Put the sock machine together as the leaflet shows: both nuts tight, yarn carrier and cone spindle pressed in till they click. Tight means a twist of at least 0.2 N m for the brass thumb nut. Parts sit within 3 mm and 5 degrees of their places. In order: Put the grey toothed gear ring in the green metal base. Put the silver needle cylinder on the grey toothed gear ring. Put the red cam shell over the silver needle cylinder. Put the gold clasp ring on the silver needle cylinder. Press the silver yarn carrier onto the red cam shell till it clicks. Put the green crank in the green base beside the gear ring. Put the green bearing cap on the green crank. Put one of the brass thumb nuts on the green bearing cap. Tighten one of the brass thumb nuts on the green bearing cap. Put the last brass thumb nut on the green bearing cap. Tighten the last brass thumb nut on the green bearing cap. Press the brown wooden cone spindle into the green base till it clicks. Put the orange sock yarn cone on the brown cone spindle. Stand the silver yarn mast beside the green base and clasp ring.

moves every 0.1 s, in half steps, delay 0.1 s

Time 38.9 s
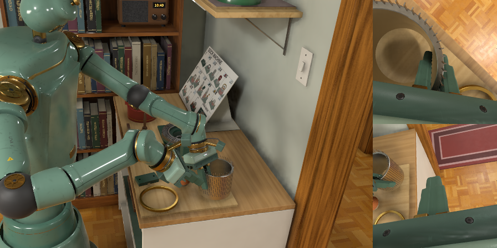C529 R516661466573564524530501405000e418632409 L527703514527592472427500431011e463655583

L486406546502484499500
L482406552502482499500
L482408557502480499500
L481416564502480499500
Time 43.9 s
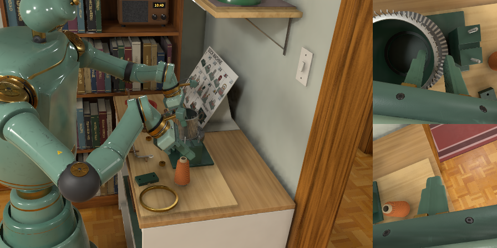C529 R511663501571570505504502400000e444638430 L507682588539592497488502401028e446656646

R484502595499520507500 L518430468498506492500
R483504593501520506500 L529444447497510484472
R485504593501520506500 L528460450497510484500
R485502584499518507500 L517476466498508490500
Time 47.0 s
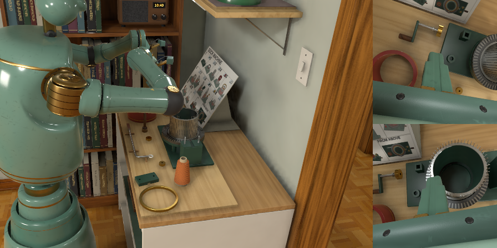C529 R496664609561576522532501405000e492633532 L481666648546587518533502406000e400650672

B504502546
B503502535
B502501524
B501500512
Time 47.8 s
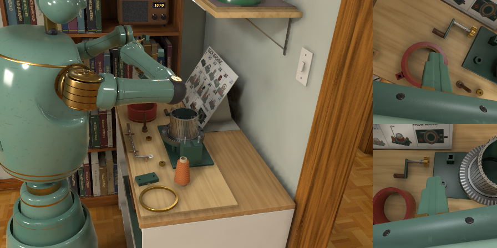C529 R485664629557576532548501412000e494633553 L464666666543587526548502412000e380650676

R495510504 L495510504
R490526511 L490524511
R482546524 L480546523
R475562531 L472564530
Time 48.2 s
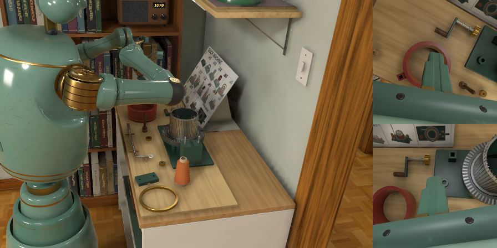C529 R484668631557576532547501412000e492635554 L463670668543587525548502412000e378652676

R468576536499498498500 L468576536499498498500
R467580539 L467580539
R469578538 L468576536
R472570535 L471568533500500500500
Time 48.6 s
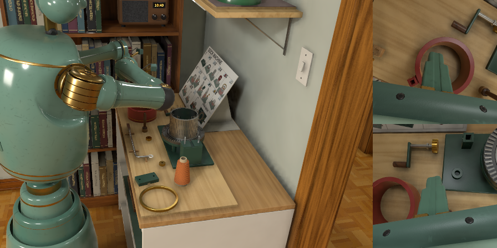C529 R478685640557576531548500412000e484644560 L456687676543587525549501413000e365659674

R479552525 L479550525
R487532515 L485532516
R494514505 L494514505
hold
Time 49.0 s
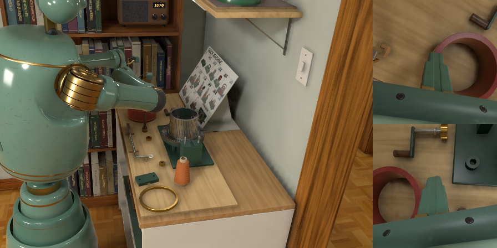C529 R474696645557576531548500412000e477648564 L452697681543587525549501413000e357661673

R497500499
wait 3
R500498500
hold
R498498501
hold
hold
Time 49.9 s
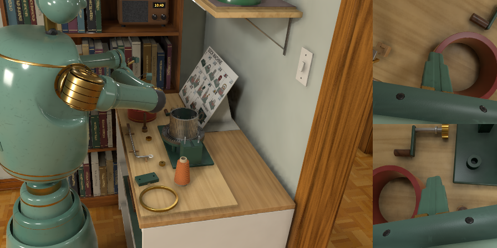C529 R473696645557576532548501412000e477649564 L452697681543587525549501413000e357661673

hold
R497506503500498500500 L495506504
R493514508 L493514508498498501500e493508494
R489526514 L489524514
R488534517 L487532515
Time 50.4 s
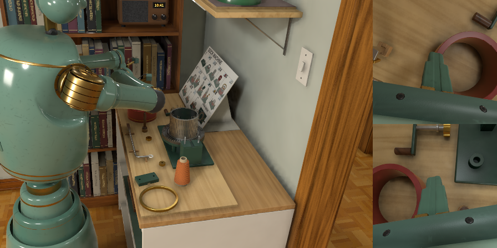C529 R473697646557576532549500413000e476649565 L451699682542587524549501413000e356662672

R490534511 L491534509
R494530505 L496530502
R494520507 L503518492
R492506510 L506506489
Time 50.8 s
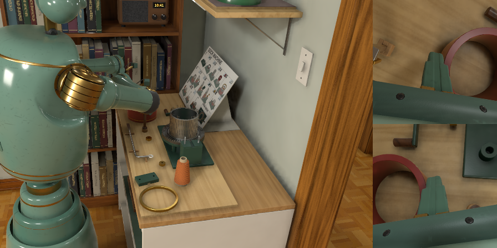C529 R471705649557576532549500413000e471652567 L449706684542587524550500413000e354664671

R493500510 L504500489
R493498508501498502500 L504500489
L506500489
hold
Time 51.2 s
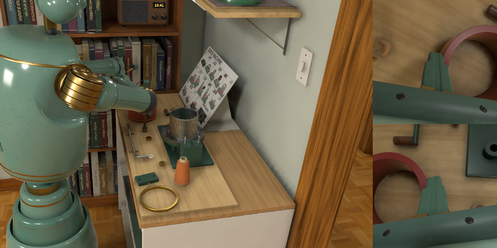C529 R471706650557576531548500412000e469652568 L450707683541587526550502413000e354664670

hold
R493488508 L506490489
R491476509 L506478489
R490452507 L508454488
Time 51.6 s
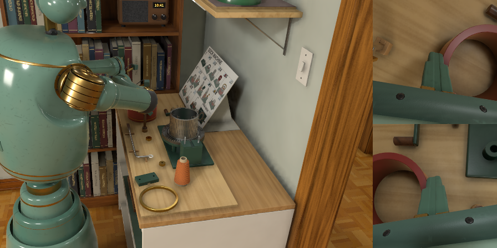C529 R471705650557576531548499412000e469652568 L450706683541588526550502413000e354664670

R489434505 L507436486
R490426507 L507426486
R490422507 L507424486
R490418507 L508420488
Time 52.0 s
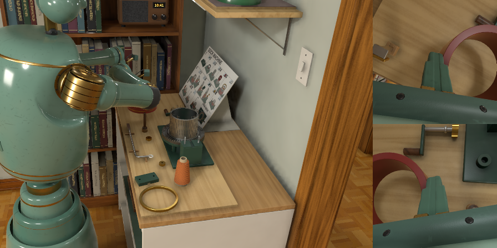C529 R471692650557576531548499412000e472648569 L450693683541588526550503414000e356660673

R490418507 L507420486e517476514
R490416507 L507418486
R491416504e510458508 L509418485
R497418499503494501500 L513420476497500497500
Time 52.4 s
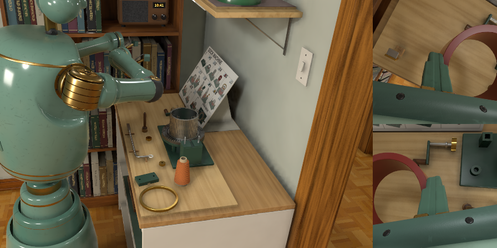C529 R471675650557576531548499412000e474641570 L450676683540588526550503414000e359653677

R508420488503490501500 L519422465497496497500
R527436468503484503500 L532438439496488495500
R546458451503478503500 L541460417498482495500
R557476441503476503500 L551478404498480496500
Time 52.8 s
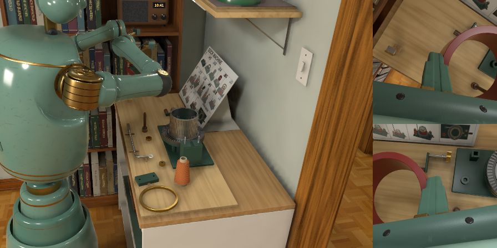C529 R476662644555576535554499416000e481634566 L454663676539587530557503418000e368645680

R559486438503474503500 L553486399497478497500
R559490436503472503500 L552490397497478497500
R556490435502470504500 L551492395498478495500e603466466
R556492435501472502500 L553492394498478495500e604460457
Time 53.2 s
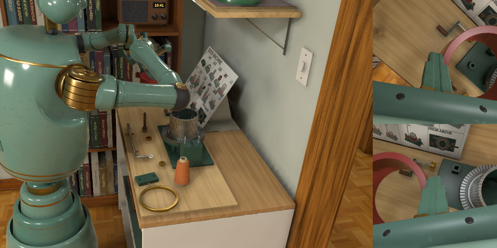C529 R490660631549576543567499426000e497636546 L463661660533587536569503428000e388638678

R555492438503472503500 L554490396498478496500e602450449
R553490438503472503500 L552490397498476496500e599446437
R552490437503472503500 L554490396498476496500e594448426
R551492437503472503500 L554490396498476496500e587454416
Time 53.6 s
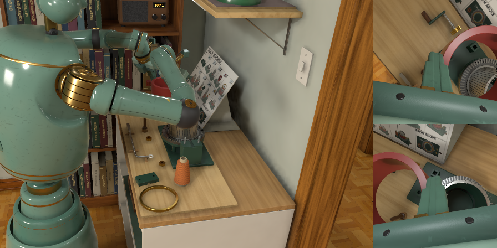C529 R507659614539576552581499441000e504639522 L475660637526586543583503444000e409628667

R550492440502470504500 L555490398498476496500
R547490443502472504500 L553490403498478496500
R540490449503476503500 L548490412500480496500
R525492462503480503500 L535492433500486496500
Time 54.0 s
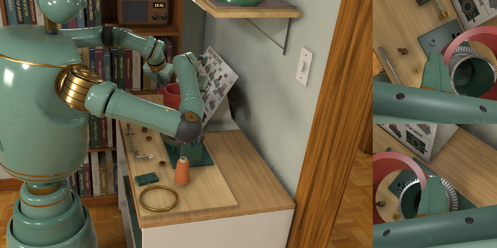C529 R521658600529576558590499457000e505639502 L486660617517586547592503460000e426618648

R508494479501486502500 L525492458499492494500
R495492494501492502500 L515492480
L507494492500500496500
hold
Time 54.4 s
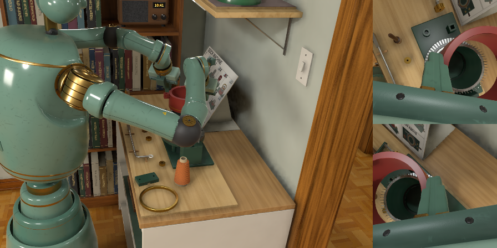C529 R526658595525576560593498463000e504638494 L490659610516586549594502466000e432615637

hold
R481502506502496505500 L502498495499500498500
R480508509503494507500 L500502496500498500500
R480508509503492507500 L500502496500498500500
